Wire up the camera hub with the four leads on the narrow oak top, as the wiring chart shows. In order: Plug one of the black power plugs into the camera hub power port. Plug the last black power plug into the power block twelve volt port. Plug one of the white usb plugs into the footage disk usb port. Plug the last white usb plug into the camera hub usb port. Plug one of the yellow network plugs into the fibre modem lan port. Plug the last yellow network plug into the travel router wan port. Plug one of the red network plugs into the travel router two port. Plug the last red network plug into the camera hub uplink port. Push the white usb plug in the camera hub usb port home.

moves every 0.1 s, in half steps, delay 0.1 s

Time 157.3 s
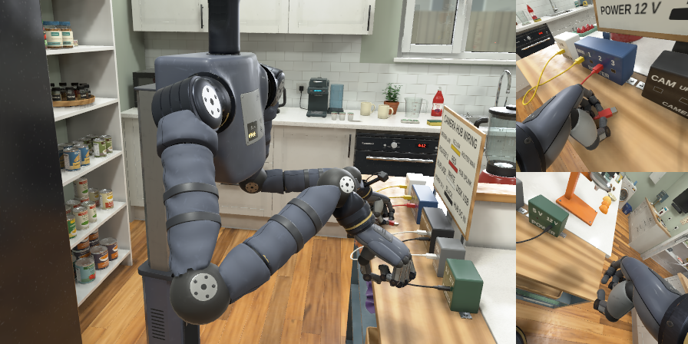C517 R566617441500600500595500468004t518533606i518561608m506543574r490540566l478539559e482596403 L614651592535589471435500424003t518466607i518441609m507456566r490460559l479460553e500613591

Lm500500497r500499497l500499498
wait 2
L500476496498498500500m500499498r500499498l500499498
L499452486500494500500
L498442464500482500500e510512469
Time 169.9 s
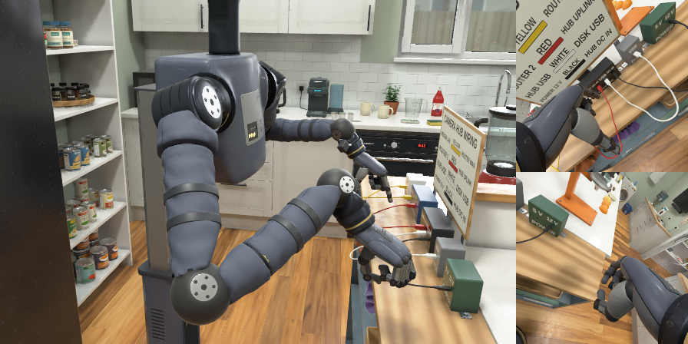C517 R566617441500600500595500468004t518533606i518561608m506543574r490540566l478539559e482596403 L591619572500600500405500531072t515513623i515395624m506456574r490460566l479461559e508580633

hold
L506502498498492500500t500493502i500511502
L512504493496482500500t500486502i500518502
L519504491494472500500t500486501
L523506488494466502500t500490500i500511500
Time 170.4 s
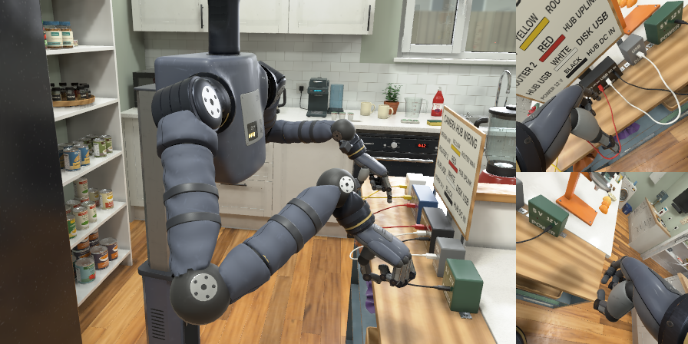C517 R566617441500600500595500468004t518533606i518561608m506543574r490540566l478539559e482596403 L593620571500600498403500523056t515504625i515409626m506456574r490460566l479461559e510584630

L525506486492464503500i499511500
L523506486492462501500i500511500
L523506488492462499500t500498498i500511500
L521504489492462499500t500492499i500512499
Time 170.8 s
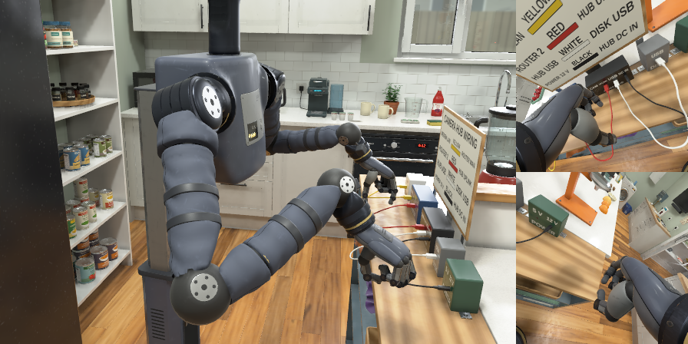C517 R566617441500600500595500468004t518533606i518561608m506543574r490540566l478539559e482596403 L599621568501600491400500492040t515496625i515424626m506456574r490460566l479461559e514594621

L521504489492462499500t500489500i500511500
L521506489494462498500t500488500i500505500
L521506489494462496500t500489500i500504500
L521506489494462496500t500489500
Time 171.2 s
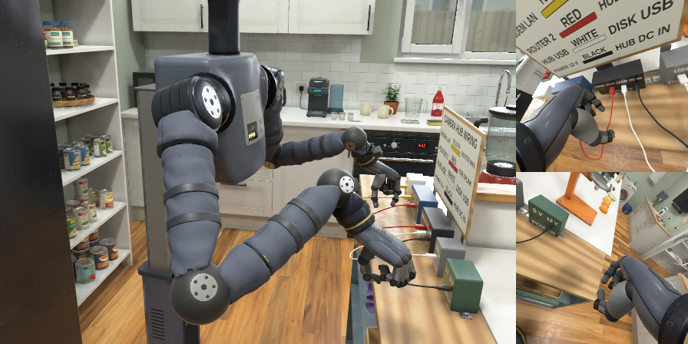C517 R566617441500600500595500468004t518533606i518561608m506543574r490540566l478539559e482596403 L603622565504599486405500467024t515484624i515433626m507456574r490460566l479461559e518602611

L519506489492462497500i500501500
L519508489492462497500t501490498i502513497m500500499r500500499l500500499
L519508487494462494500t500498500i500501500m499500500r500499500l500500501
L521508487496462494500t500492498i500507498r500500499l501500500
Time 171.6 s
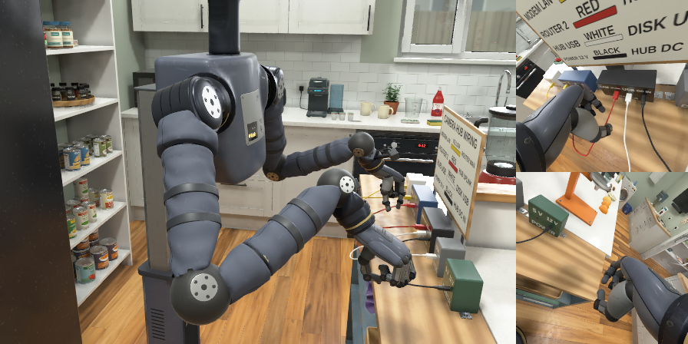C517 R566617441500600500595500468004t518533606i518561608m506543574r490540566l478539559e482596403 L608624563513598483421500439008t516472624i516441624m506456574r490460566l478461559e521608599

L519508487496462494500t501482495i502514495m500500497r500500497l501500498e519518451
L519510487496462494500t499500501i499495501m500500501r500500501l501500500e519514451
L519510487495462492500t499506502m500500501r500500501l500500501e517514449
L519512487495462492500m500500502
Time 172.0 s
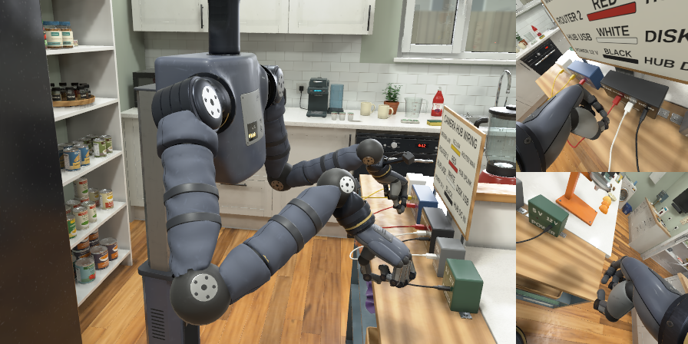C517 R566617441500600500595500468004t518533606i518561608m506543574r490540566l478539559e482596403 L613626560522596484441500419005t515468624i516439625m506456574r490460566l479461559e525612588

L519514487495462492500
L519514485495462492500
L519516485497462492500
L519520487497464492500
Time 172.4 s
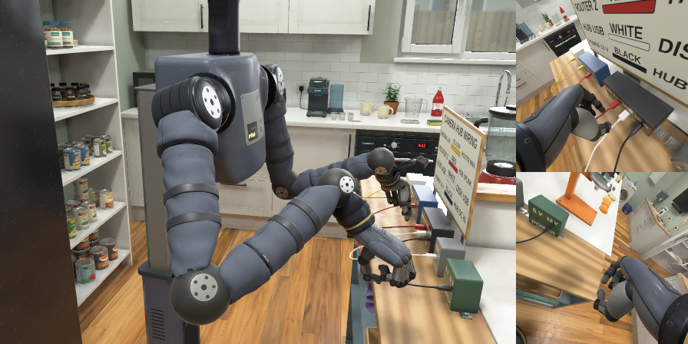C517 R566617441500600500595500468004t518533606i518561608m506543574r490540566l478539559e482597403 L617628557531594488463500407011t515471624i515435625m506456574r490460566l479461560e528614576

L515520489498472494500
L511516491500480496500
L506508496500488498500
L502502500
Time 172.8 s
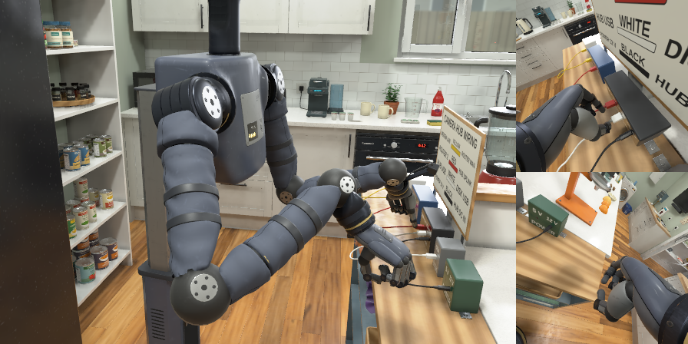C517 R566617441500600500595500468004t518533606i518561608m506543574r490540566l478539559e482596403 L620632555536593493482500402011t515472624i515435625m506456574r490460566l479461560e530614569

hold
hold
L506512500
L514524499
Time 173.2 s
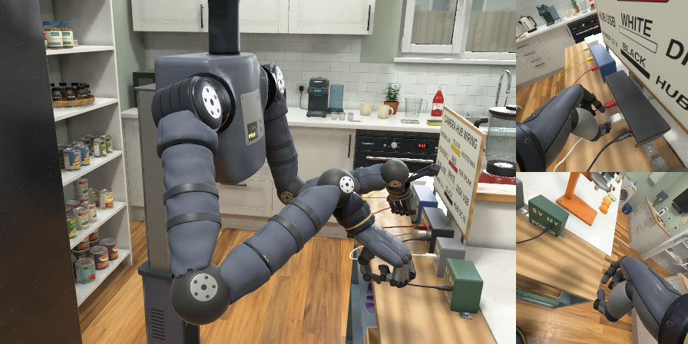C517 R566617441500600500595500468004t518533606i518561608m506543574r490540566l478539559e482596403 L621634555536593493482500402011t515472624i515435625m506456574r490460566l479461560e531614569

L516528499e506498504
L512524499
L508522499
L506518498
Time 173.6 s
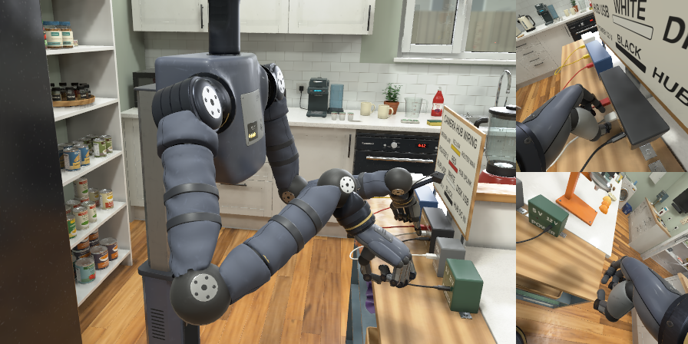C517 R566617441500600500595500468004t518533606i518561608m506543574r490540566l478539559e482597403 L624639555536593493482500402011t515472624i515435625m506456574r490460566l479461560e531614569

L504510498
hold
hold
hold
Lt500495500i500505500
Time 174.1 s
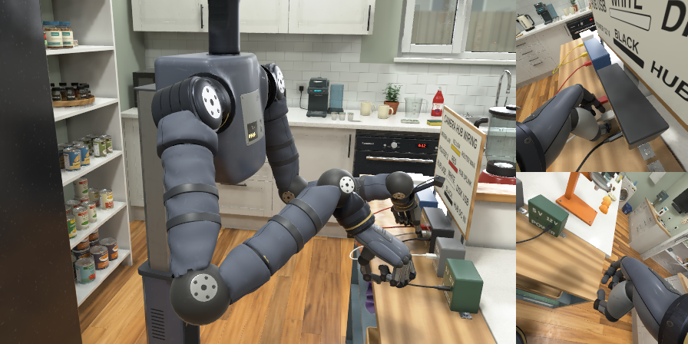C517 R566617441500600500595500468004t518533606i518561608m506543574r490540566l478539559e482597403 L624640555536593493482500402011t515472624i515436625m506456574r490460566l479461560e532614568

hold
Lt500495500i500505500
Lt500501500i501506500
Lt501492497i501509497
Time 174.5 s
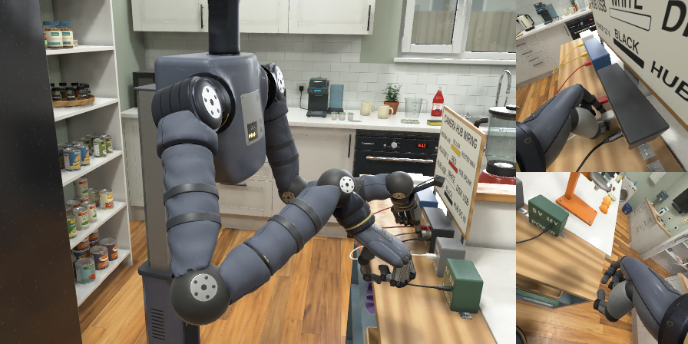C517 R566617441500600500595500468004t518533606i518561608m506543574r490540566l478539559e482597403 L624640555536593493482500402005t515469625i515440626m506456574r490460566l479461560e532614568

Lt503473489i505526488m500500497r500500498l500500498
Lt506457478i509538476r500500497
Lt507454473i510541471m500500497l501500497
Li510541471m500500497r500500497
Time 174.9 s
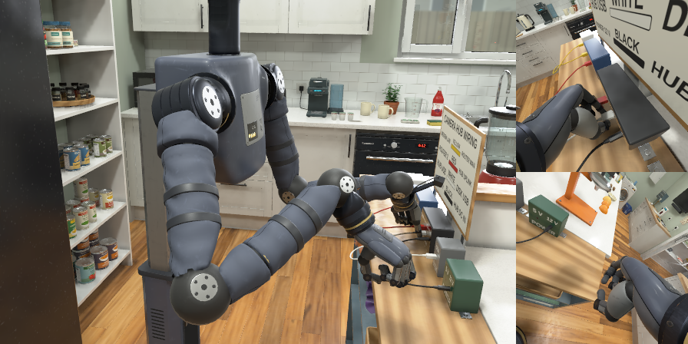C517 R566617441500600500595500468004t518533606i518561608m506543574r490540566l478539559e482597403 L624640555536593493482500402002t515466624i516442625m506456572r490460563l479461557e532614568

Lt507455473i510542471m500500497r500500497l501499498
Lt507457474m500500497r500500497l500500498
Li510544470m500500497r500500497l500500498
L500500502
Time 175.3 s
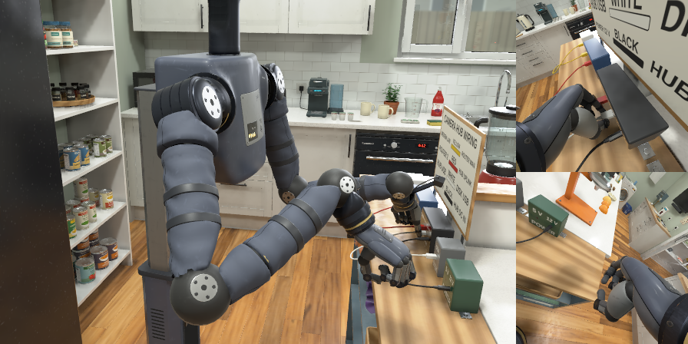C517 R566617441500600500595500468004t518533606i518561608m506543574r490540566l478539559e482597403 L624640555536593493482500402001t514464623i516440625m506456568r490460560l479460555e532614568

Lm500500497r500499497l500499498
hold
Lt508458475m500500497l500499498
hold
Lm500499498r499499499l500499498
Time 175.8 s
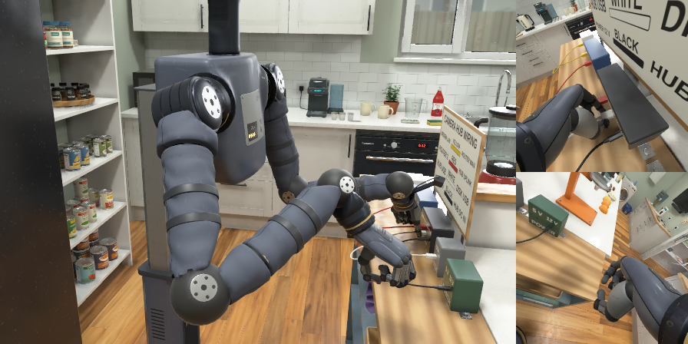C517 R566617441500600500595500468004t518533606i518561608m506543574r490540566l478539559e482597403 L624640555536593493482500402001t514464623i516440625m506456564r490459557l478459552e532614568

L502498500
L504496498
L506496498r500498499
L508498497
L510498497
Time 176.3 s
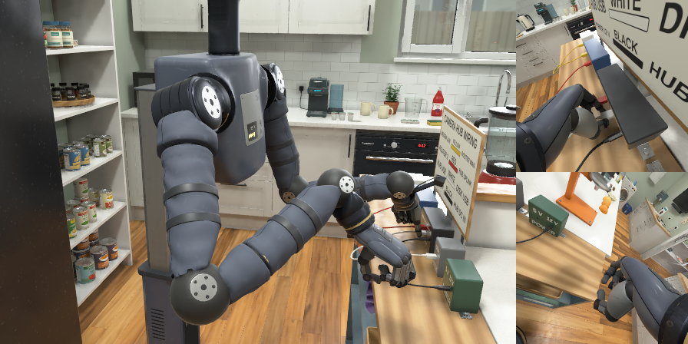C517 R566617441500600500595500468004t518533606i518561608m506543574r490540566l478539559e482597403 L624640555536593494482500402001t513463623i516440625m506455563r490457556l478458551e532614568

L512498495
L514498495t510460476i511546469
hold
hold
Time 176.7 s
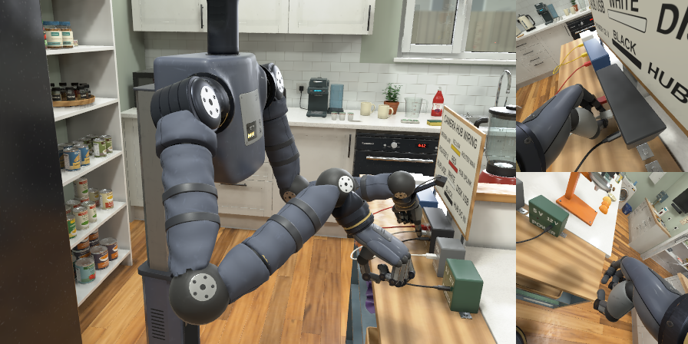C517 R565617441500600500595500468004t518533606i518561608m506543574r490540566l478539559e482597403 L625640554536593494483500401001t512463623i515439625m506455563r490457556l478458551e533614567

L514498495
L514498493
hold
L513498491
Lt512462477
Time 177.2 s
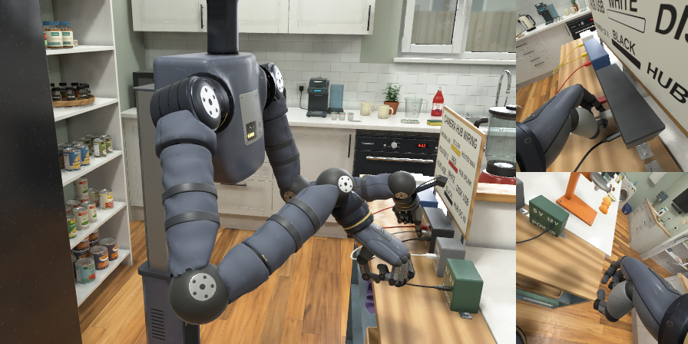C517 R565617441500600500595500468004t518533606i518561608m506543574r490540566l478539559e482597403 L625640554536593494483500401000t511462622i515438625m506455563r490457556l478458551e533613567

hold
hold
L514498493500496498500
L514498493500490498500t513463478i512548468
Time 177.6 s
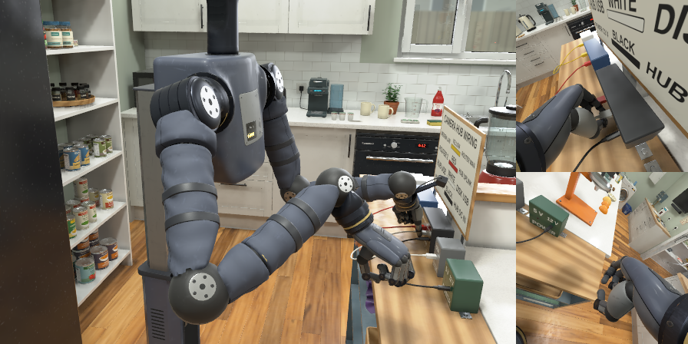C517 R565617441500600500595500468004t518533606i518561608m506543574r490540566l478539559e482597403 L625640554536593494484500401000t512461622i515438626m506455563r490457556l478458551e534613566

L514498493500488498500
L514498493500488498500
hold
hold
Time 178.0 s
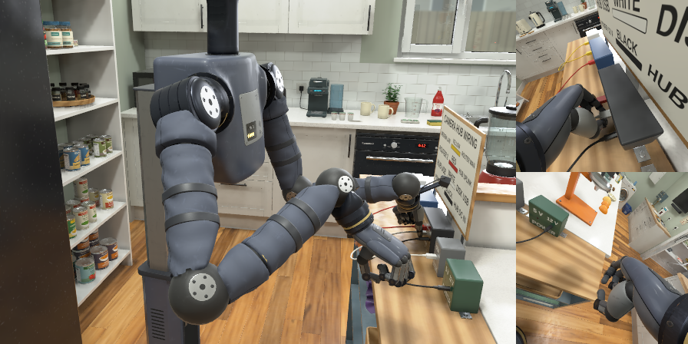C517 R565617441500600500595500468004t518533606i518561608m506543574r490540566l478539559e482597403 L625640554536593498493501400000t512461622i515438625m506455563r490457556l478458551e535613563

hold
L508498499498504496500
L502498504498508496500
L498498506500508498500
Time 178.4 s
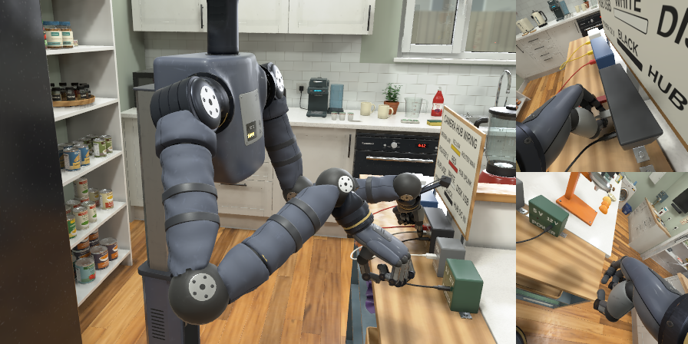C517 R565617441500600500595500468004t518533606i518561608m506543574r490540566l478539559e482597403 L625640554537593496490500400000t513462622i515438625m506455563r490457556l478458551e534613564

L494500506500508500500
L496500506
hold
hold
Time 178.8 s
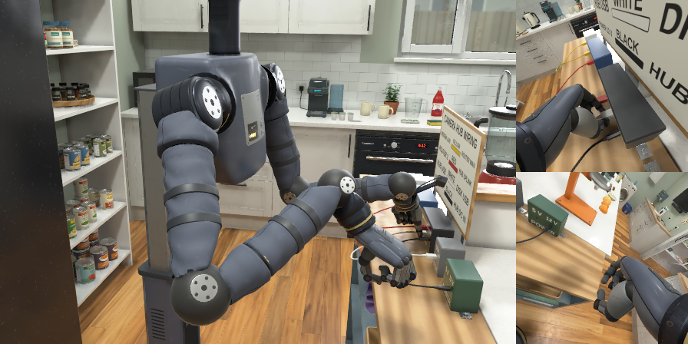C517 R566617441500600500595500468004t518533606i518561608m506543574r490540566l478539559e482597403 L624640554537593495486500401001t515462623i515439625m506455563r490457556l478458551e532614566

L500498504500500500500t505479491i505527488
L502500504500502500500t499500500i500500501
L502500504500504500500t500501500i500498500
L500496504500504500500t500501500i499496500
